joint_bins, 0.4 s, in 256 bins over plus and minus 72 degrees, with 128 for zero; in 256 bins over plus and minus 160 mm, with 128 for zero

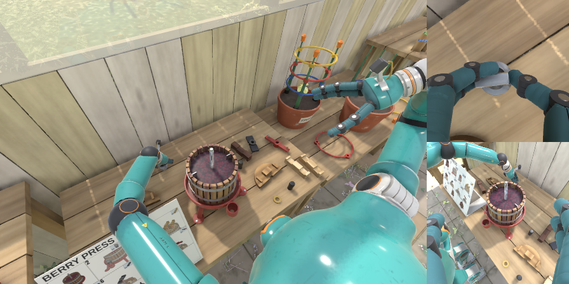R joints 47 91 52 129 130 -87 114, 279 -218 566, 52 66 -54, 78 -62 0, 126, tips 0 -75 146, 12 74 147, -12 74 147. L joints 101 40 -96 54 -83 38 -92, 735 132 95, 45 -23 -87, -60 -79 -10, 22, tips 0 20 144, 12 -7 141, -12 -31 147. Torso joints 427. Base. Camera 106 238 905, 55 -36 -75, -56 -83 -1

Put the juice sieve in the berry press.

128 129 128 128 129 129 129 255 128 128 128 128 128 128 128 128 128 128 129 128 130 128 127 129 13 128 128 128 128 128 128 128 128 128 128 126 132 128
